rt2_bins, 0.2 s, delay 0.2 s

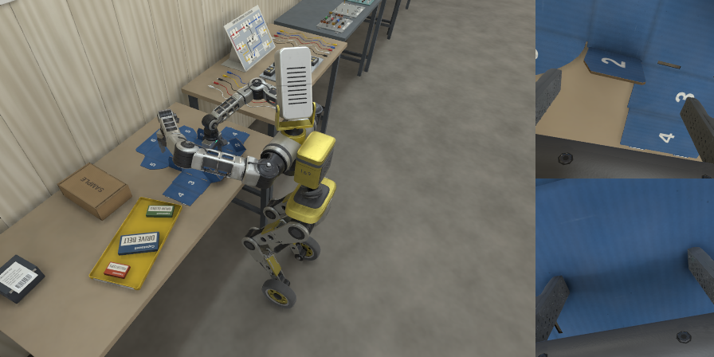R 449 11 15, 1 0 -100, -5 100 0, 110. L 548 176 112, 0 0 -100, -100 -6 0, 110. Base. Camera -373 1042 1199, 31 -62 -72, -88 -47 3

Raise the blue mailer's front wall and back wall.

0 128 128 128 128 128 128 0 128 127 111 128 128 128 0 128 128 128
